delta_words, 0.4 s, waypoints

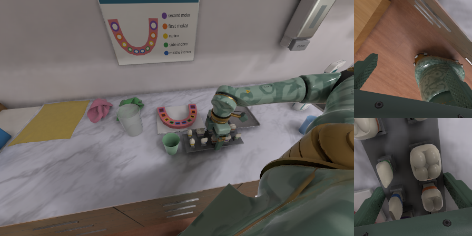R 158 465 342, 0 100 0, 15 0 -99, 95. L -457 452 -42, 0 100 0, 79 0 62, 110. Base. Head -38 45. Camera 508, 0 71 71, 100 0 0

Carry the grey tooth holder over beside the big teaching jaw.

R down 16 near 1 tipaway 0 close 6 L right 0 E501500
